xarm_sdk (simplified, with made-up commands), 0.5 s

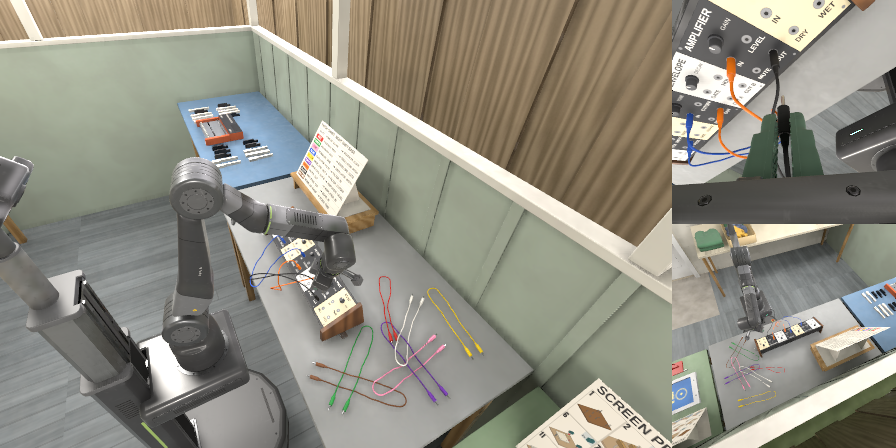R 440 -56 198, -12 39 -91, -70 -68 -20, 10. Base. Camera 164 -660 1012, 37 66 -65, 88 -47 2
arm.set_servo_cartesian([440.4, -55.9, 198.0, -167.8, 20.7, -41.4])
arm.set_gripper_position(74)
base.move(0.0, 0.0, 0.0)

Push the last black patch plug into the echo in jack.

arm.set_servo_cartesian([478.5, -70.2, 136.2, -165.2, 15.7, -33.7])
arm.set_gripper_position(2)
base.move(0.1, 0.1, 0.0)
